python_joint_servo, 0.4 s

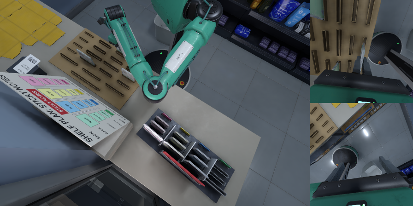R joints 153 82 -118 119 -65 115 -139, 378 -442 339, 0 1 -100, 0 -100 -1, 110. L joints 78 27 -80 123 83 -100 30, 422 44 97, 0 0 -100, -91 -42 0, 7. Torso joints 580. Base. Camera 592 594 795, -23 -24 -94, -86 51 8
right.servo_j([2.667, 1.426, -2.059, 2.079, -1.126, 2.012, -2.426])
right.gripper.move(0.110)
left.servo_j([1.360, 0.463, -1.396, 2.144, 1.454, -1.739, 0.521])
left.gripper.move(0.007)
torso.move(0.580)
base.move(0.000, 0.000, 0.000)

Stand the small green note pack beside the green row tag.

right.servo_j([2.667, 1.428, -2.059, 2.078, -1.127, 2.012, -2.427])
left.servo_j([1.362, 0.736, -1.326, 2.299, 1.526, -1.752, 0.407])
left.gripper.move(0.000)
